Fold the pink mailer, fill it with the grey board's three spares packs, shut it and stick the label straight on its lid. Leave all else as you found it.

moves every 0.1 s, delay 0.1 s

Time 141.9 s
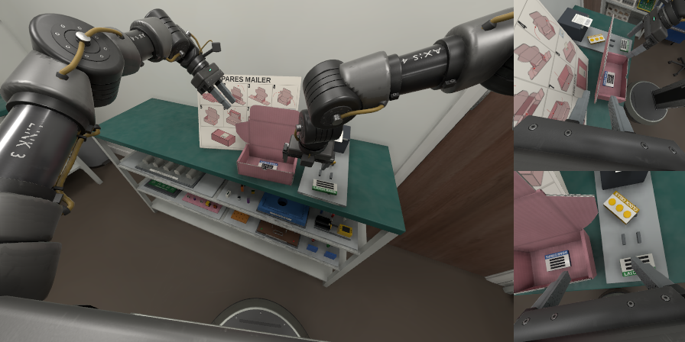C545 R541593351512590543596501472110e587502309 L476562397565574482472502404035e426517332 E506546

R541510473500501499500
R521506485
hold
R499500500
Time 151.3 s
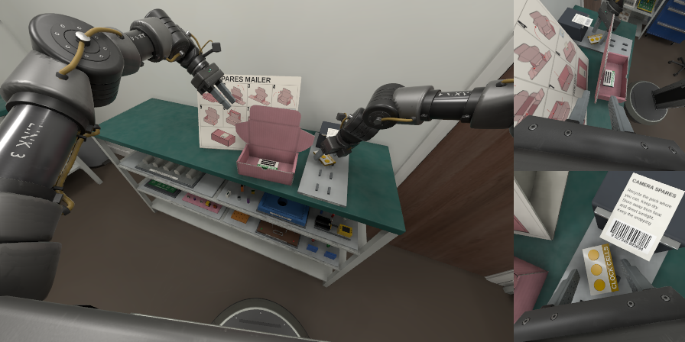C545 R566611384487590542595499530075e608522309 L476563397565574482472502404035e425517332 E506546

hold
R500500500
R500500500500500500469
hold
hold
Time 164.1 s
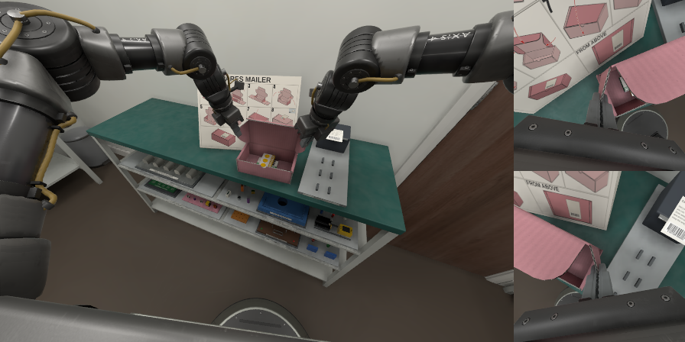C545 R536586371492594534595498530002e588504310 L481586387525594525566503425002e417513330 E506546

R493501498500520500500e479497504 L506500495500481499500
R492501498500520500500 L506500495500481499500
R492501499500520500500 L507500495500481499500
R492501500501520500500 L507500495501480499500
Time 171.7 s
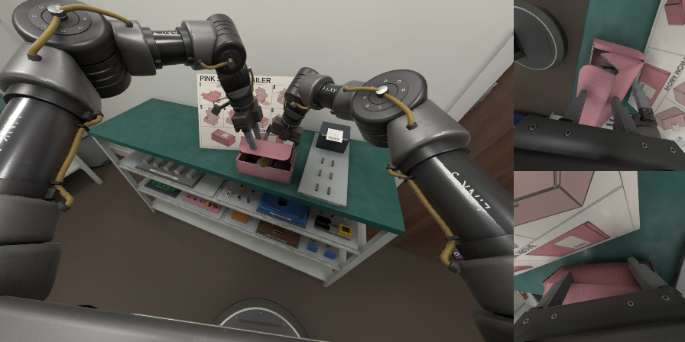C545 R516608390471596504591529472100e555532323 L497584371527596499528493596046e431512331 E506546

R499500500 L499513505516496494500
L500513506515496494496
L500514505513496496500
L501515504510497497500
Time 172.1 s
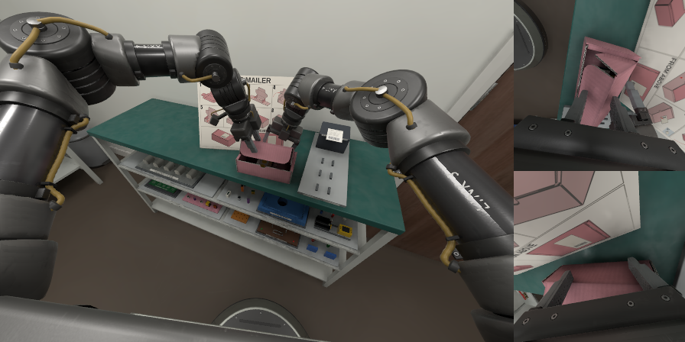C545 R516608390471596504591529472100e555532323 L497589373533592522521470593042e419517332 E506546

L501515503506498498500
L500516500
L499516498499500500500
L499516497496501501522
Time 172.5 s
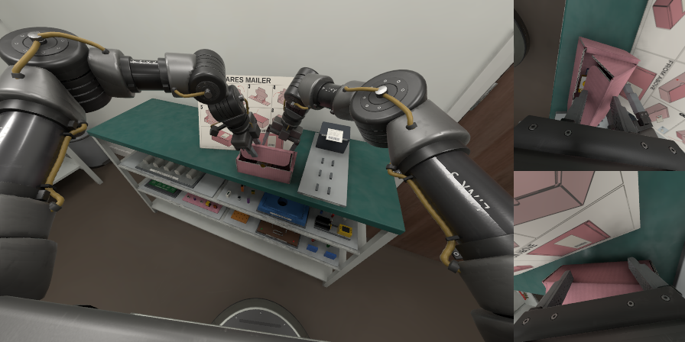C545 R516608390471596504591529472100e555532323 L497593373535589530518462591043e416520333 E506546

L500513496495501502500
L501509496496501502500
L502505495496501501500
L502505493496501501511
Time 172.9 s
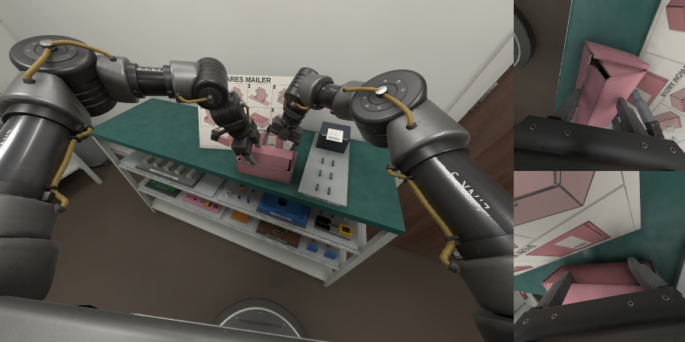C545 R516608390471596504591529472100e555532323 L497597371533591525520467592065e417522333 E506546

L501509492495502501500
L500512493495502501500
L499515493495502501500
L499515495496501501500
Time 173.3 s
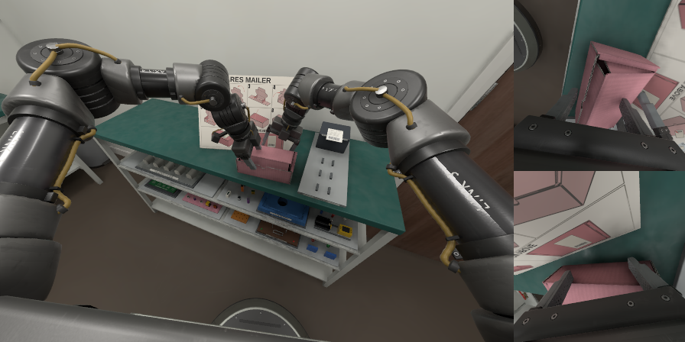C545 R516608390471596504591529472100e555532323 L497601368533593519522473594076e418524334 E506546

L499510497
hold
hold
R510478503 L498489499493502495500e491496497
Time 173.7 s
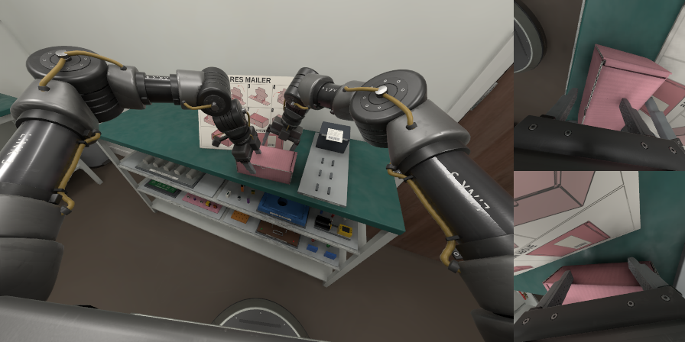C545 R516608390471596504591529472100e555532323 L497604368532593517523475594076e418525334 E506546

R520456506500501500460 L496477501487504490460
R526445507502506501460 L497472509485505486460
R525454503503512502460 L500476516485506485460
R530467504504521505460 L504481523485506485460
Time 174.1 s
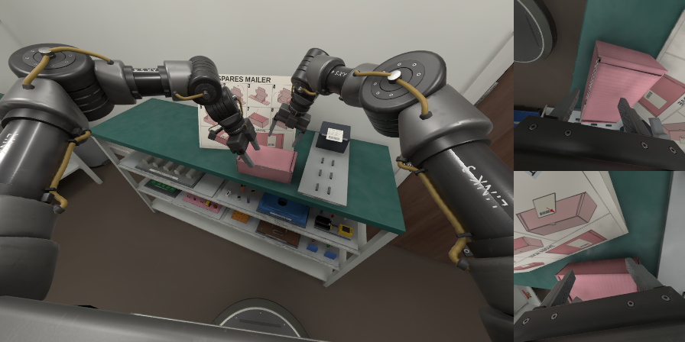C545 R522594392471595506590530470084e557524321 L496596369543590503524485596063e414525333 E506546

R536480505504527508460 L507484527485505486460
R540488503506530510500 L508485528485505486466
R540491498508530511500 L508485526486504487500
R539492492509529512500 L504490516491503491500
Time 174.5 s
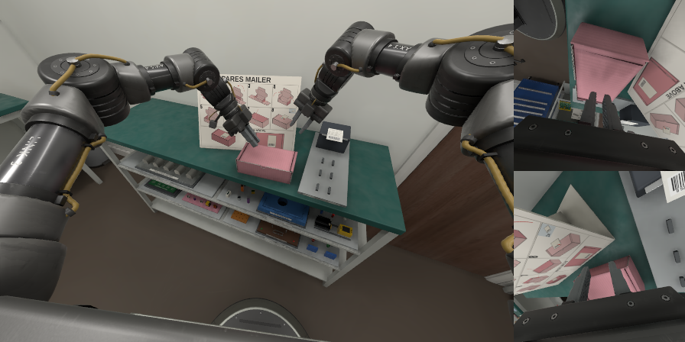C545 R536584394467591523572541443030e582518317 L498589379560578481531500595006e422528335 E506546

R539493488510529512500 L502495506
R538495483511528513500e568515467
R537497479512528513500
R537499477513527514500
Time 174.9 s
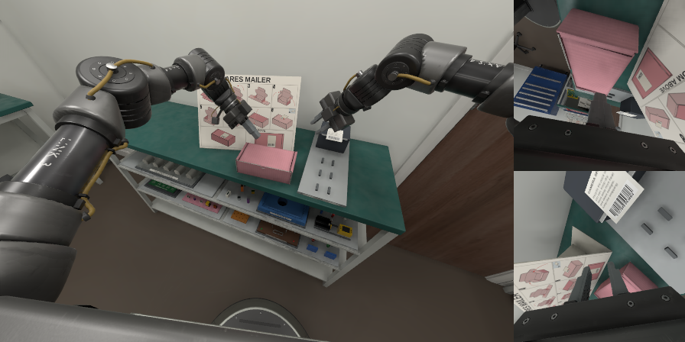C545 R552581389467580550535559428030e613523306 L499587383565571473534505594000e431530336 E506546

R537501476514526515500
R533504481514525516500
R527507487513522516500
R516505494509514511500
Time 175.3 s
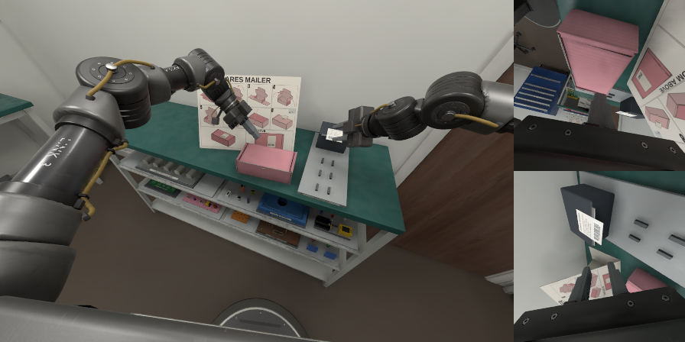C545 R567581381476562575494576435030e633533292 L499587383565571473533505594000e431530336 E506546

hold
hold
hold
hold
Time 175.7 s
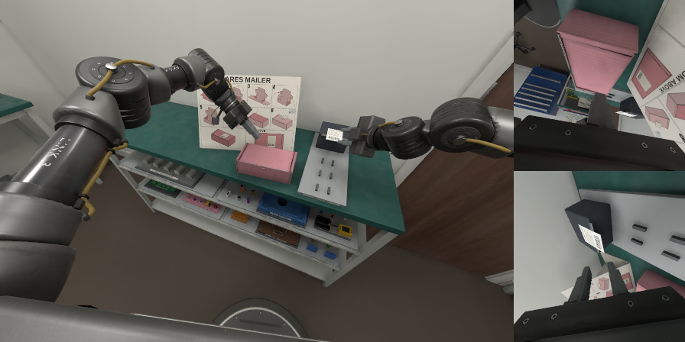C545 R571582379480553582479579443030e638538287 L499587383565571473533505594000e431530336 E506546

hold
R503513504500501500500
R505525509500502500500
R505529514e497514506
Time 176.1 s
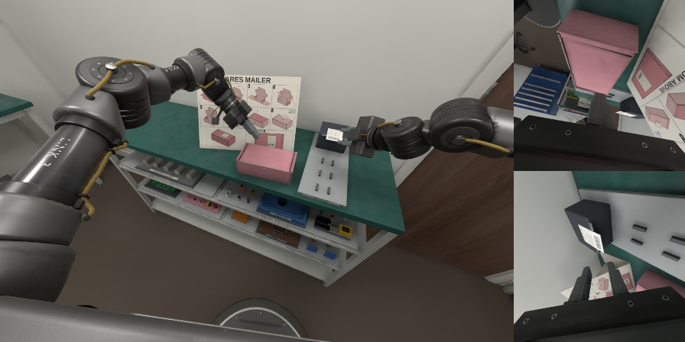C545 R572586380481554582478579443030e638542288 L499587383565571473533505594000e431530337 E506546

R504523518500501500500e494509510
R502514522e492508510
R502508524
R503505523
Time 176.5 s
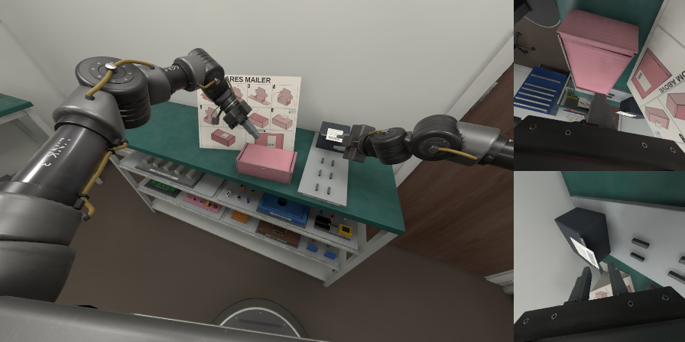C545 R573594387482554582478579443030e636544291 L499587383565571473533505594000e431530336 E506546

R505504520
R503501512
R501498504500501500470
R500497500
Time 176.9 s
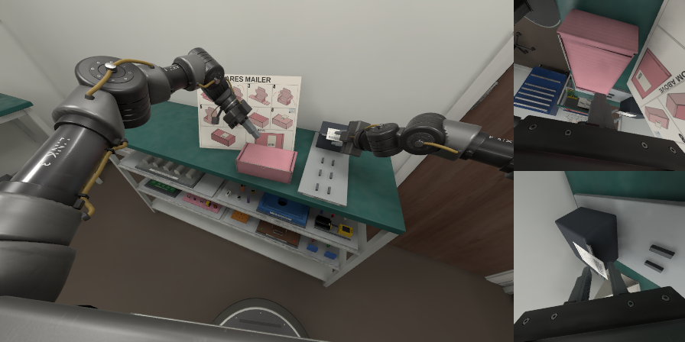C545 R575595395482554582478579443030e633546294 L499586383565571473533505594000e431530336 E506546

R500497500
R500498500
hold
hold
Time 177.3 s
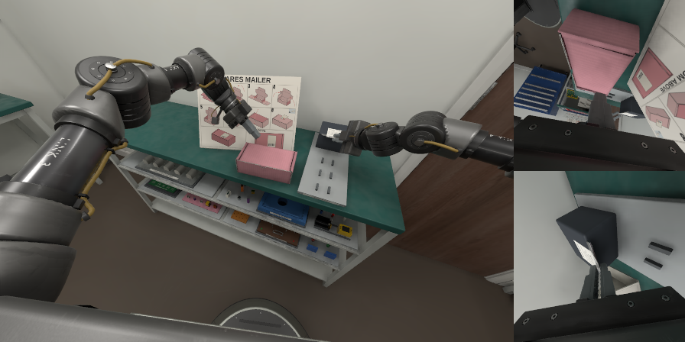C545 R575593395483553583477580444000e633545295 L499586384565571473533505594000e431530337 E506546

R501505501
hold
hold
R500492499
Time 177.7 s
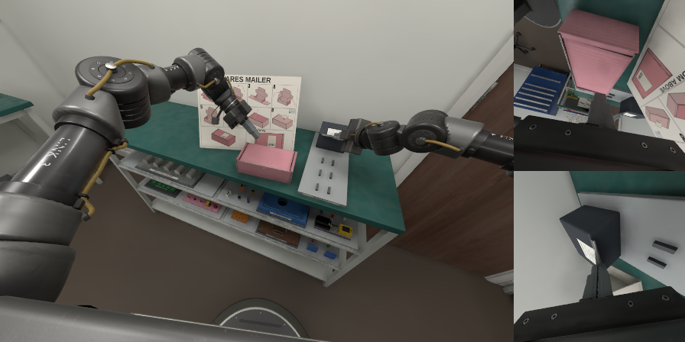C545 R575593395483553583477580444000e633545295 L499586383565571473533505594000e431530337 E506546

R498479496
R496463491
R491457486e500472495
R474462483501499500500e491473505
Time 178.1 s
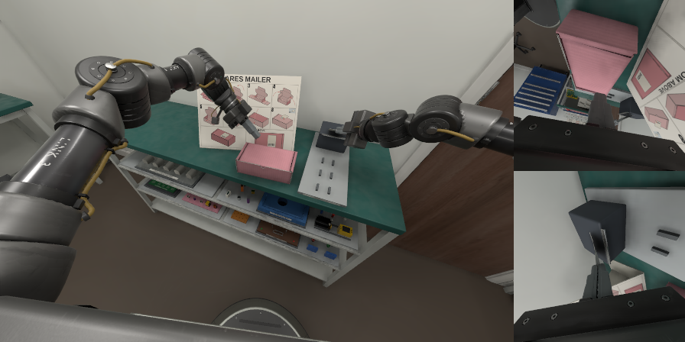C545 R574583392483554583477579444000e633541294 L499586383565571473533505594000e431530336 E506546

R454476482501498500500e481477515
R439490481e470482525
R432499480500498500500e461485531
R429504478500498501500e454486533
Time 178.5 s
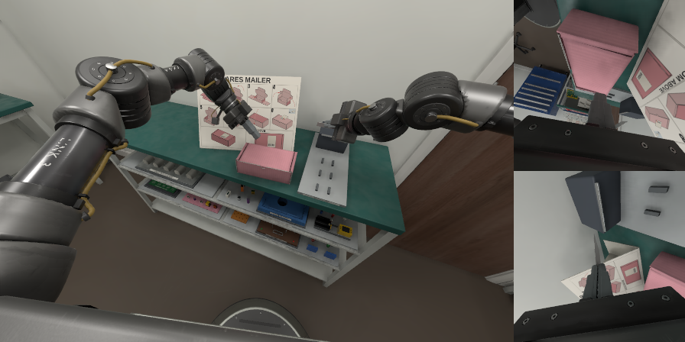C545 R554574384481553583478580444000e626531298 L499587383565571473533505594000e431530336 E506546

R431504477500498501500e447484532
R431504477500498500500e439482531
R432507478499497499500e434484528
R440517481
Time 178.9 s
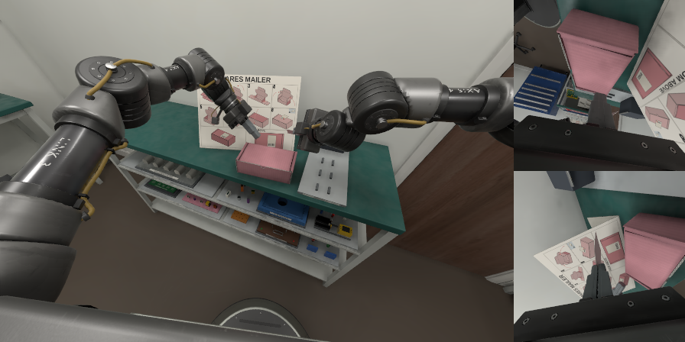C545 R526576375478552582479580444000e605525311 L499586383565571473533505594000e431530336 E506546

R454526484499498499500
R474521490499499499500
R491509496
hold
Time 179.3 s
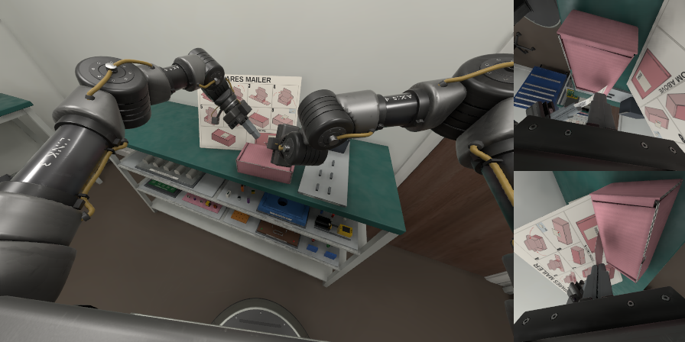C545 R510584370477554581482579442000e584525319 L499587383565571473533505594000e431530336 E506546

hold
R501507502
R501514503500499500500
R500518500
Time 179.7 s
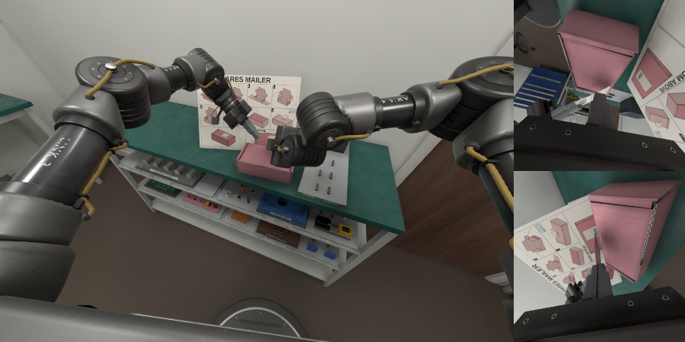C545 R510587370477554581482579442000e585528320 L499587383565571473533505594000e431530336 E506546

R499517496 L503502499
R497516492 L518511498
R497516492 L532521497
R498516493e493507503 L535525496
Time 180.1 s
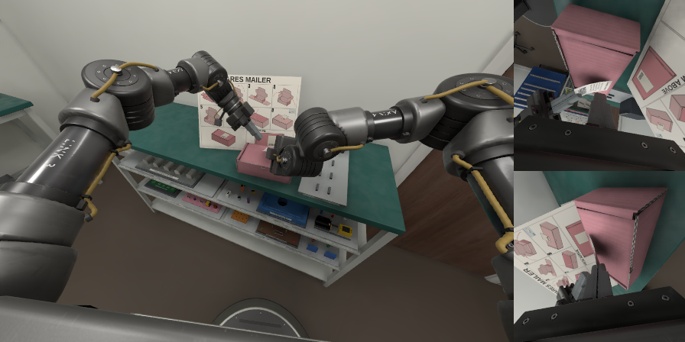C545 R509593368476554581482579442000e585532321 L503589383565571473533505594000e433531337 E506546

R500516494 L527523497
R499510495 L516519497
L509516497
L504509499
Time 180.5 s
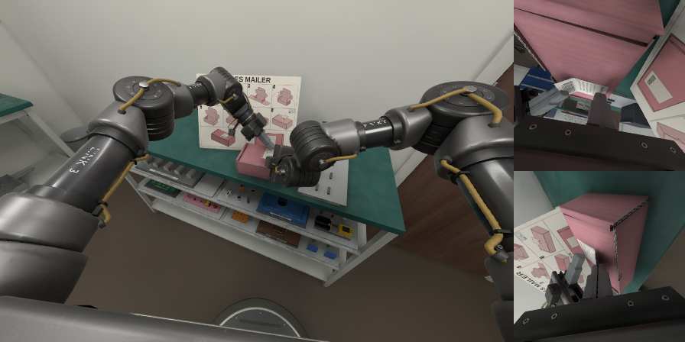C545 R509598366476554581482579442000e582535322 L513599382565571473533505594000e441538337 E506546

L502504500
hold
hold
R500498500500500500512
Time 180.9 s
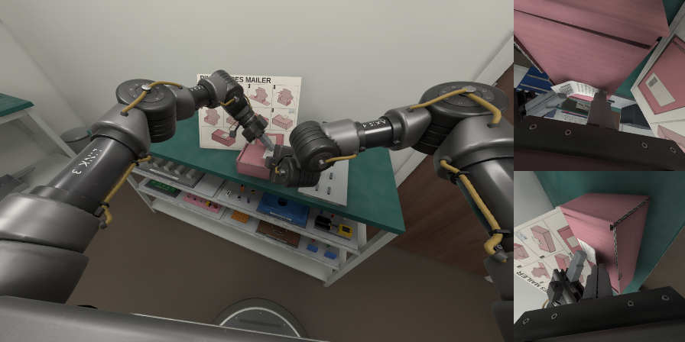C545 R509598366476554581482580442000e582535322 L514599382565571473533505594000e441540338 E506546

R499497499
R497498490
R495501482499500500488e479485501
R495506478e472478500
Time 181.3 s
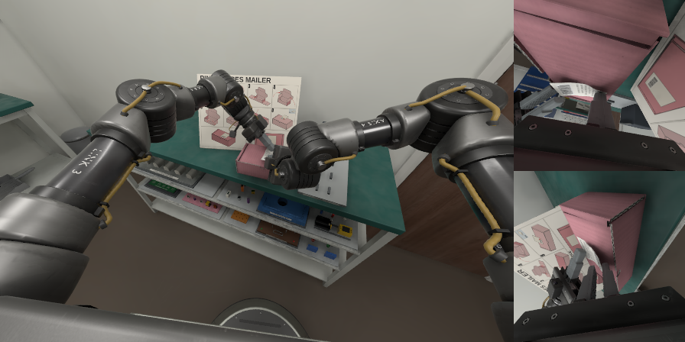C545 R508597363476554581482579442012e580534322 L514599382565571473533505594000e441540338 E506546

R497511480500500500500e471479499 L501504498
R500518489e478490500 L499504492
R502521498e488500501 L497505484
R502515502e496503501 L495505479
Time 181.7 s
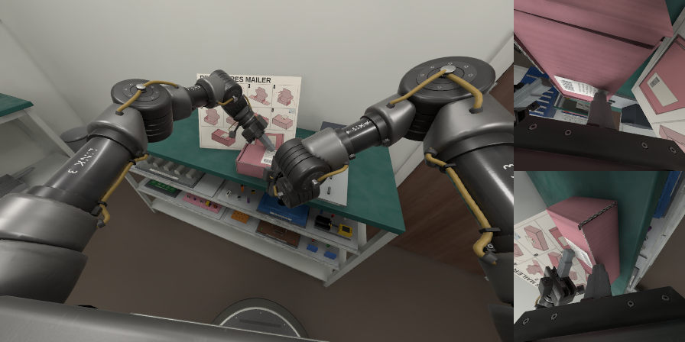C545 R507602357476553581482580442000e570527322 L513599380566571474533504594000e439540338 E506546

Re500505501 L494505478
R502510503 L494505480
L494505480
L493505479
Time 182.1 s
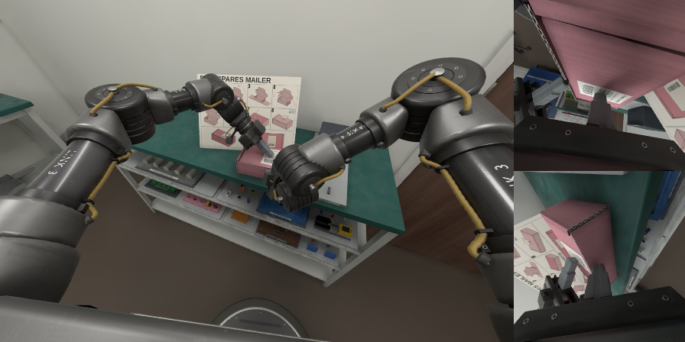C545 R507605357476553581482580442000e568527323 L511600372566571475533503594000e427541338 E506546

L493505479
L495505486
L498505493
hold
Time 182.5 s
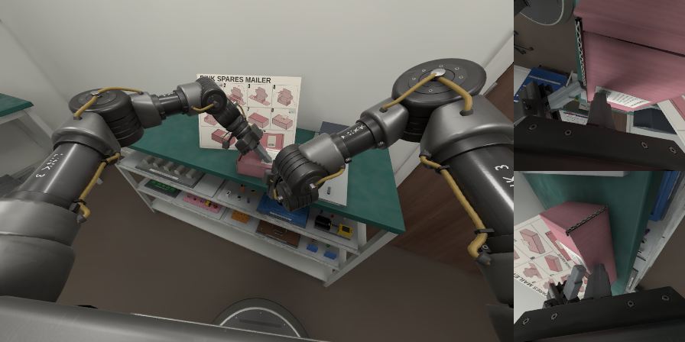C545 R508605357476554581482579442000e568528323 L509600366566571474533504594000e419543337 E506546

hold
R504486493493501501540 L490487500499500501540
R508471485487503501540 L479471501499500501540
R514461485484503501540 L468460504500500500540
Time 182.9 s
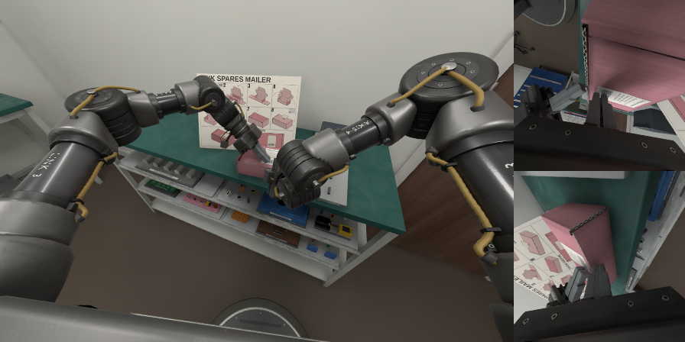C545 R509602355477558578481576437000e569526321 L506597366566571474533505594009e417542336 E506546

R518461489483503501540e540461479 L461465503500501500540e476473490
R523461496482503502539 L457469506500500500529
R522464499483503502500 L460473507
R514476499489502501500 L474483504
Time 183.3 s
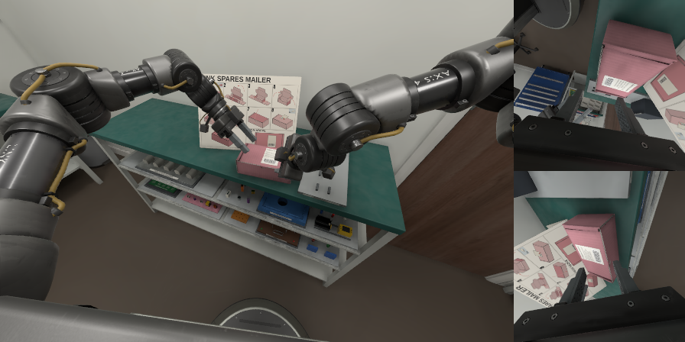C545 R517584352479576561476557421059e588507312 L489582368566571474532504594060e405530332 E506546

L490493501
hold
hold
hold
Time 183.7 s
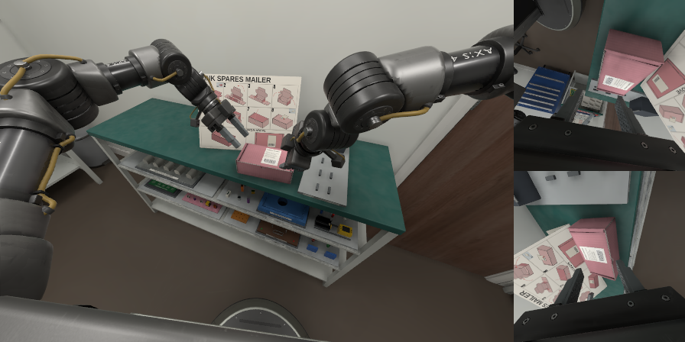C545 R519582352479578558475554419059e590506310 L486580368566571474533505594060e404528331 E506546

hold
hold
hold
hold
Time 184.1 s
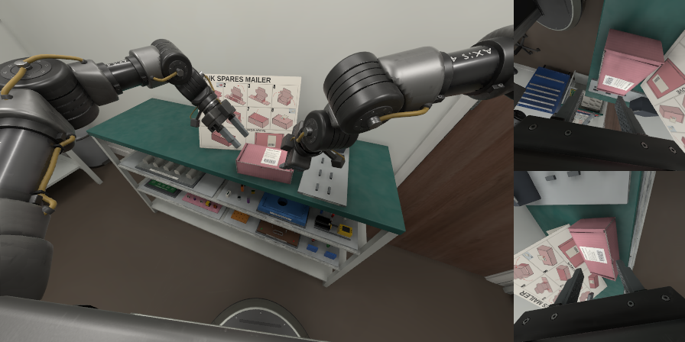C545 R519582352479578559475554419059e590506310 L486580368566571474533505594060e404528331 E506546

L500500500
hold
hold
hold
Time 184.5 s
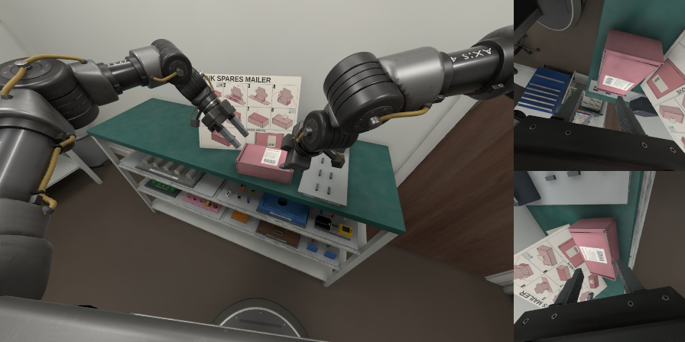C545 R519582352479578558475554419059e590506310 L486580368566571474533505594060e404528331 E506546

hold
hold
hold
hold
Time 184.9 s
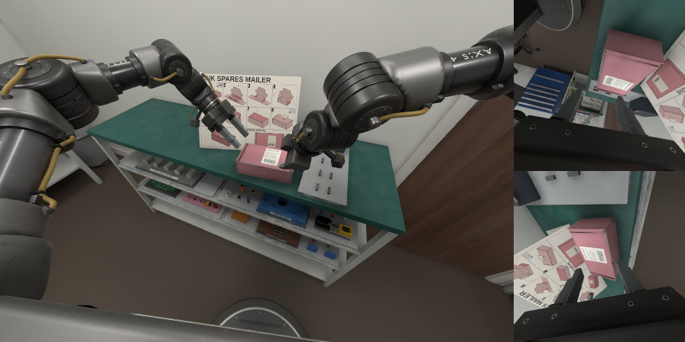C545 R519582352479578558475554419059e590506310 L486580368566571474533505594060e404528331 E506546

done
